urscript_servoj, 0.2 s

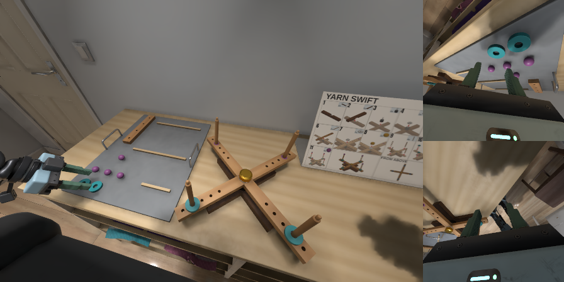R joints 120 76 -71 109 113 -111 -93, 392 -394 230, -16 18 -97, -73 -68 0, 56. L joints 138 115 -116 115 106 -62 129, 353 494 68, 41 -42 -81, 72 69 1, 53. Torso joints 398. Base. Head 14 43. Camera 197 20 488, 71 17 -68, 24 -97 0
servoj([2.0875, 1.3283, -1.2345, 1.9043, 1.9639, -1.9415, -1.6247]) # right
rq_move(125) # right
servoj([2.4008, 2.0106, -2.0189, 2.0146, 1.8568, -1.0815, 2.2462]) # left
rq_move(132) # left
set_torso([0.398])
set_base([0.000, 0.000, 0.0000])
set_head([0.2402, 0.7484])

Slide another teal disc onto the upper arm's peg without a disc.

servoj([2.3938, 1.9977, -2.0885, 1.9957, 1.8489, -1.0145, 2.2131]) # left
set_head([0.2375, 0.7462])
